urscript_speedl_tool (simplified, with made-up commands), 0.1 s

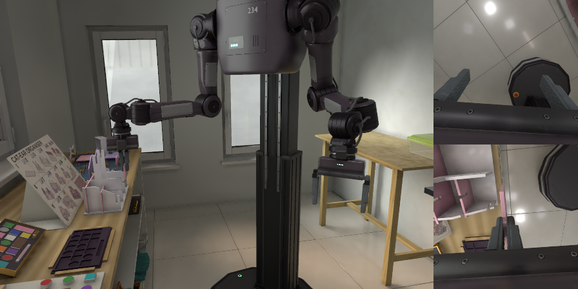R -356 341 1141, 0 100 -1, 98 0 18, 4. L 312 349 780, -8 99 -15, -87 0 49, 110. Base. Camera 1251, -1 22 97, 100 3 0

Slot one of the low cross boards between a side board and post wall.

right: speedl(in_tool([0.019, -0.115, 0.097, -0.01, 0.05, 0.00]), a=5)
right: rq_move(255)
left: speedl(in_tool([0.004, 0.000, 0.002, 0.00, 0.00, 0.00]), a=5)
left: rq_move(0)
set_base([0.000, 0.000, 0.00])
